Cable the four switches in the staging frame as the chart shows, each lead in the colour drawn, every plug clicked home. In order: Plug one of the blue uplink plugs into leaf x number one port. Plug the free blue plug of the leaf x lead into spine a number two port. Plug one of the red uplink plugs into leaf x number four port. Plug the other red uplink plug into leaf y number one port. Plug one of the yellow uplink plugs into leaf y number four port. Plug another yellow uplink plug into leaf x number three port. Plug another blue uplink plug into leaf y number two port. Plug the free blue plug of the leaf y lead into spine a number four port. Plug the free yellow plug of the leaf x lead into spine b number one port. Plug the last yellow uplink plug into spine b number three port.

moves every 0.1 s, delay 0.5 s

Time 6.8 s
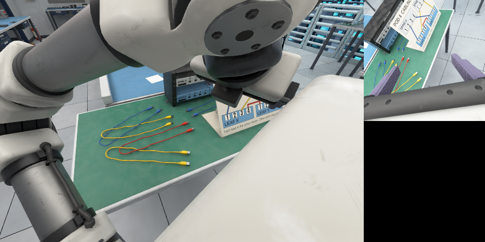C541 R530538315536567565583509445110e432541299 E456541

hold
R500497500
R500490500e500491500
R500482500e500482500
R500475500e500475500
R500473500e501474499
R500474500e501475499
R500478500e500478500
R500483500e499481501
Re499488501
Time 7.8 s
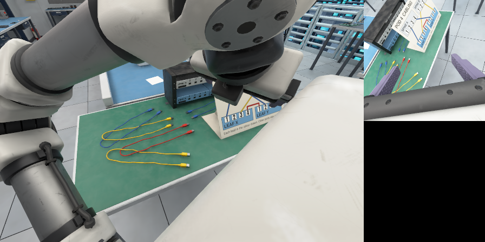C541 R530537315536567565583509445110e432541299 E456541

hold
hold
hold
hold
hold
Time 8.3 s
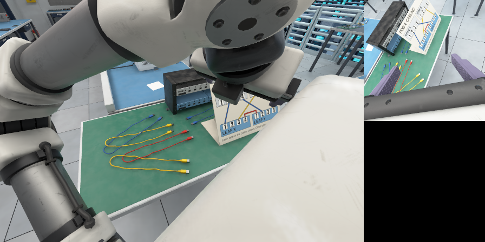C541 R530537315536567565583509445110e432541299 E456541

hold
R502500499499501500500
R504501498498503499500e500501500
R508503497496505498500e499502500
R511504496494506497500e499502500
R514505494492508497500e500502501
R517504491490510495500e499504502
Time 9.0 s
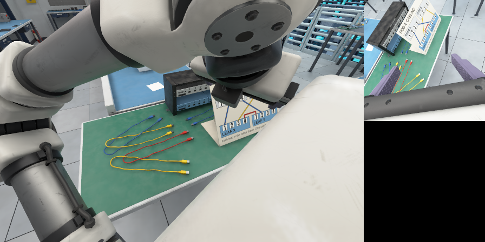C541 R530538315536567565583509445110e432541299 E456541

R520503489489512493500e499505502
R522501488488513491500e498506502
R524498486486514490500e498506502
R526493485484515487500e498507502
R527487485483515484500e497508502
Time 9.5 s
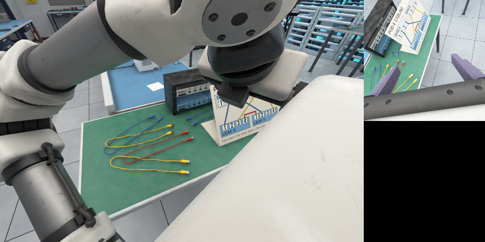C541 R535540313544571554577501436110e431541299 E456541

R527480486482515481500e497509503
R525472489482513478500e498509503
R523463494481512475500e497510503
R520454502480509472500e497511503
R516447512478506469500e497511503
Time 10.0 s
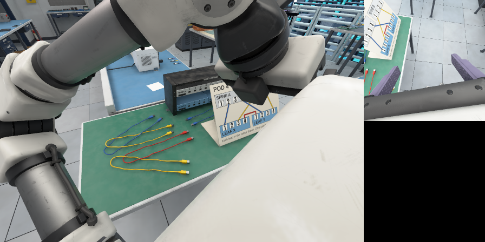C541 R545539307564572528561476425110e431544300 E456541

R510442523477502467500e497512503
R505442526476500468500e497510502
R505454516475500474500e498504500
R509469499474502482500e499497497
R512480489473503487500e500491495
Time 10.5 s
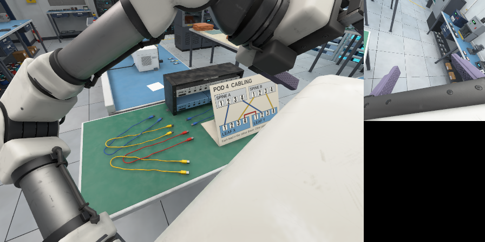C541 R558521303591540490523430432110e430548301 E456541

R513487491471503490500e500491495
R513491499470501492500e501490496
R514498507468498495500e501491496
R514503514467496497500e501490495
R513509522467493498500e501490495
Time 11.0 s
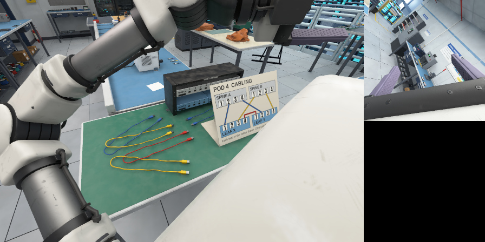C541 R562500310598495482488407464110e429550301 E456541

R510511535466489499500
R505513548465485500500
R502519554464482502500e503492498
R499530553464481505500e503492498
R497541547465482508500e504493499
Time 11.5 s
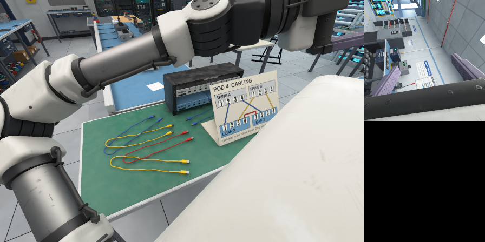C541 R569497311596474493476405521110e429545299 E456541

R492550545465482510500e503494499
R480555553466479513500e502496499
R461558567467475516500e500499500
R443560574467474518500e498502500
R434561566468477519500e498504501
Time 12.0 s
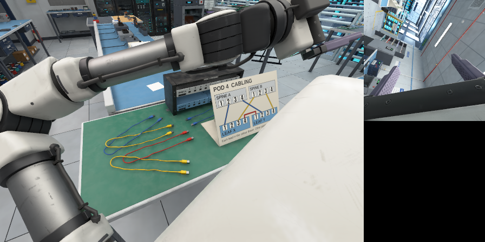C541 R571506333594483530468427561110e431541298 E456541

R433561548468482518500
R436558529468487517500
R440553513467491516500e499503501
R445545500468496514500e499502501
R451537491470499511500e499502500
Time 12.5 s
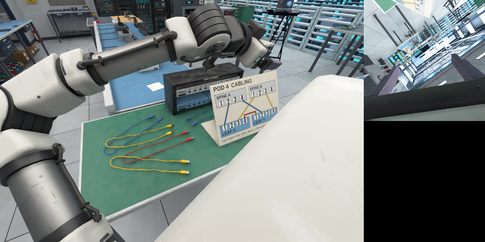C541 R558533362575530560453460579110e431541298 E456541

R456530485471502508500e499503501
R462523481473504506500e500503501
R466515479475506504500e500503502
R470509478478507502500e499503501
R474504479480507500500e499503501
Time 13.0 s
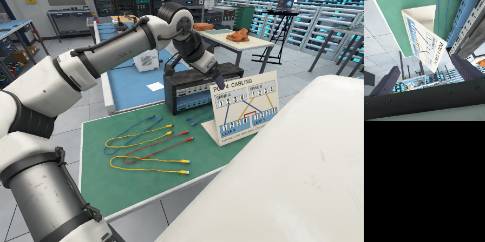C541 R525562374547580537444494583110e430544299 E456541

R478502481483507499500e500503502
R481500484485507498500e500503501
R483498486488506498500e500502501
R486497488490505498500e500501501
R489497491492504498500e500501501
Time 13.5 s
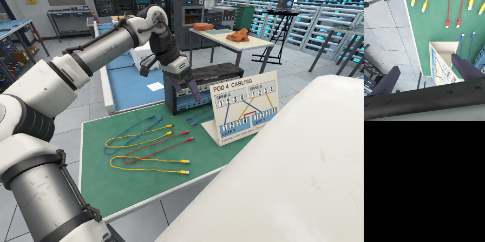C541 R507571364542591496452526584110e429546299 E456541

R492497494494504498500e500501500
R495499496
R498499498
R499500499499500500500
hold
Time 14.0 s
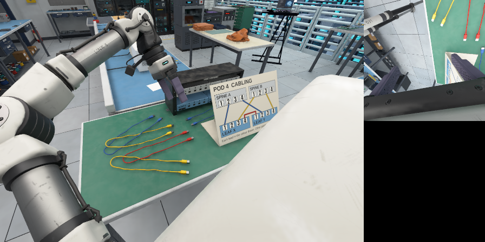C541 R499570357543586473461545580110e428547299 E456541

hold
R501500500
hold
hold
hold
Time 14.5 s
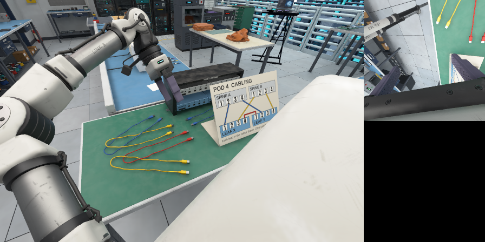C541 R496569356543584467464550579110e428547299 E456541

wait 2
B500498500
B500494500
R501500500 B501490500
B501486500
B501482500
B501478500
B501474500
B502471500
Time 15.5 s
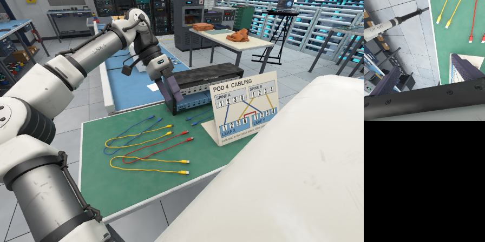C541 R496569356544584467464550579110e429548300 E456541

B502468500
B502465501
B502462501
B502459500
B502457500
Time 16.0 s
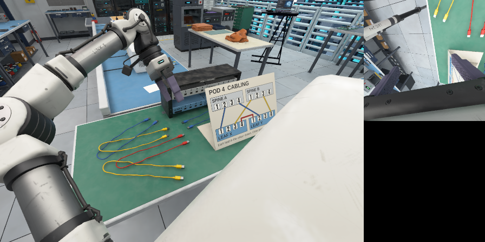C541 R496569356544584467464550579110e429548300 E456541

B503455500
B503454501
B503453500
B502452500
B503451500
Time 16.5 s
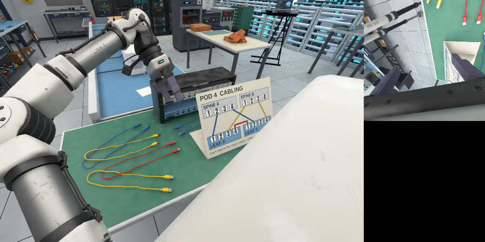C541 R496569356544584467464550579110e429548300 E456541

B503451500
B503452500
B502453500
B502453501
B503454501
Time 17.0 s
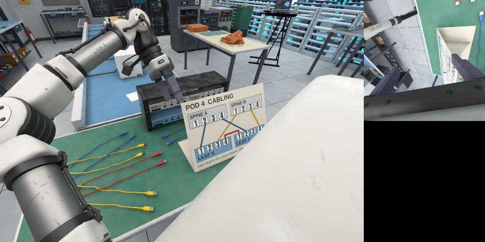C541 R496569356544584466464550579110e429548300 E456541

B503456500
B503458500
B502461500
B502463501
B501466500
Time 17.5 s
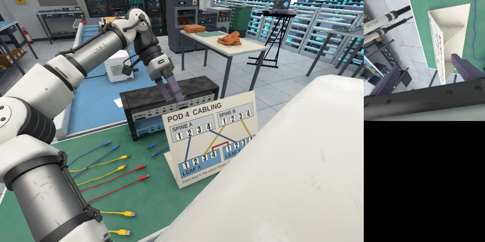C541 R496569356544584466464550579110e429548300 E456541

B502469500
B502472500
B502476500
B501480500
B500484500
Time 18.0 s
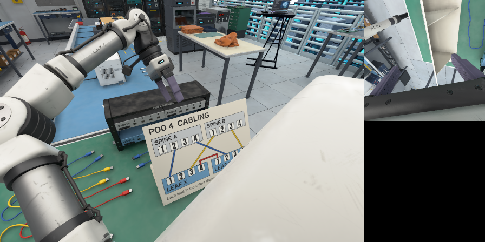C541 R496569355544584466464550579110e428548300 E456541

B500487500
B500491500
hold
hold
hold
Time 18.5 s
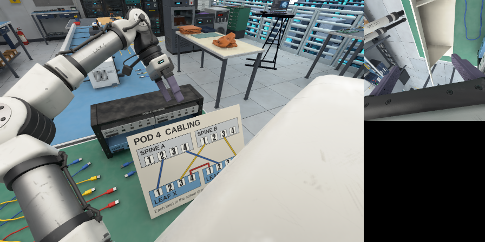C541 R496570355544584466464550579110e429547300 E456541

E504501
E524506
E555515
E588524
E609530
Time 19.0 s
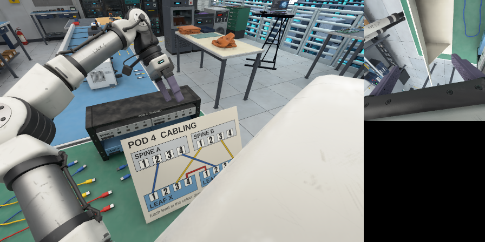C541 R496569355544584466464550579110e428548299 E456541

E611530
E591525
hold
hold
hold
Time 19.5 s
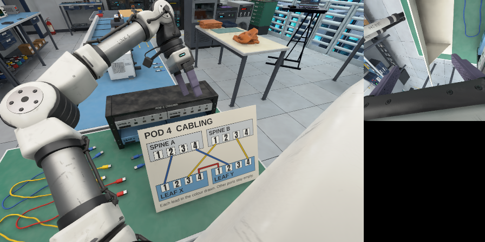C543 R517569355538584460478550584110e441547311 E465543

hold
hold
hold
hold
R499507492500500500460
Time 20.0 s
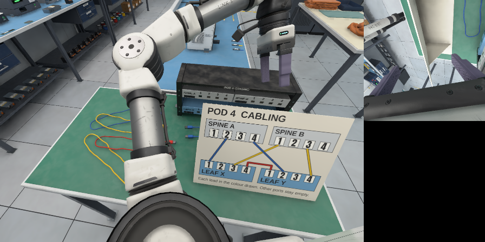C550 R567566339518584448514550585110e480544330 E489550

R498515485500500500460
R499521482500500500460
R502520486500500500460
R503513492500500500460e496503500
R501505497500500500467
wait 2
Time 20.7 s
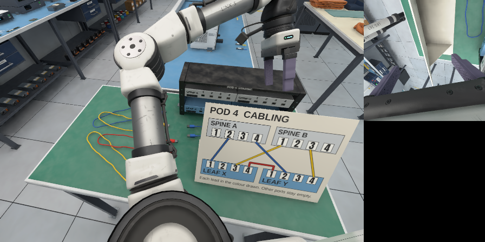C550 R568569336517584448515550585106e479546330 E490550

hold
hold
hold
hold
hold
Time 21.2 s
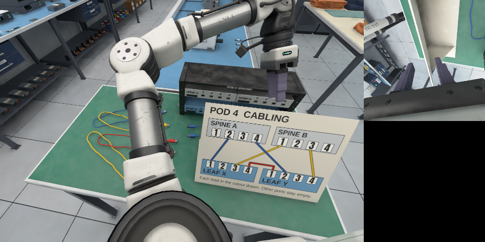C550 R569574332517584448515550585044e476547331 E490550

R501501501
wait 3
R503508494
R506516488
R507521485
R506521486e497506501
R505521486e497506501
R504519488e497506501
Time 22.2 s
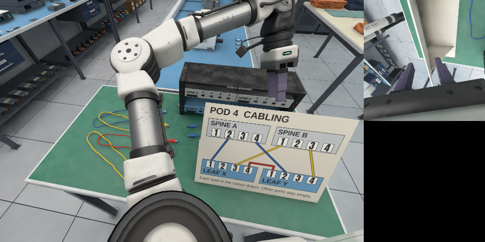C550 R569575332517584448515550585044e477547331 E490550

R503512492
R501505497
hold
R500500500500500500460
R500500500500500500460
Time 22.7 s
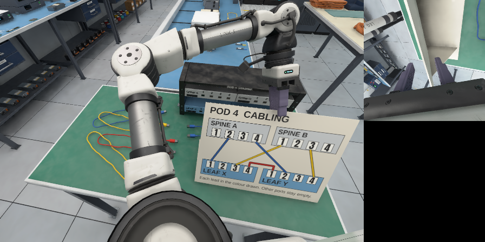C550 R571583326517584448515550585044e476551331 E490550

R500500500500500500460
R500500500500500500461
hold
hold
hold
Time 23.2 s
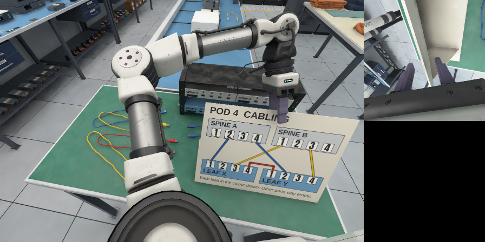C550 R572587323517584448515550585044e475552332 E490550

hold
hold
hold
R499499482
R499499464
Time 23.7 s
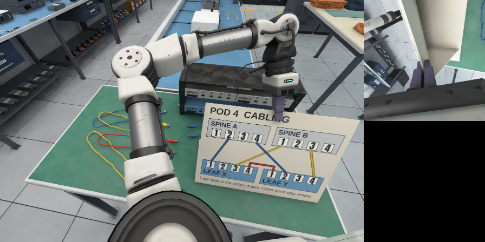C550 R572587323517584448515550585003e475552332 E490550

R499499452e492505499
R499499454e495508501
R499500462e497506501
R499500472e499501500
R500499485e499497499
R500499494e499497499
Re500499500
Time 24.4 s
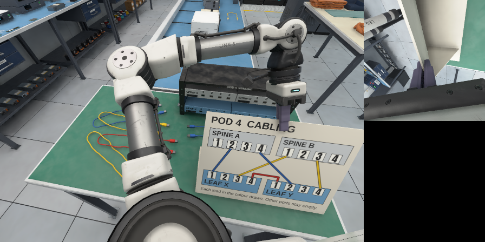C550 R572587312518584449514550586003e473552331 E490550

hold
hold
R500499500500500500527
hold
hold
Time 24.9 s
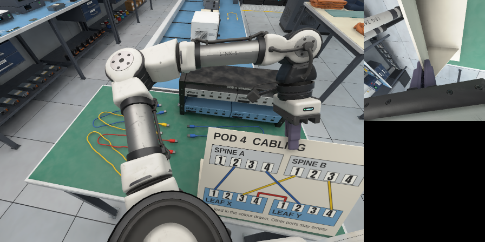C550 R572587300517584448515550586003e472553331 E490550

hold
hold
hold
hold
hold
R497485510500500500507
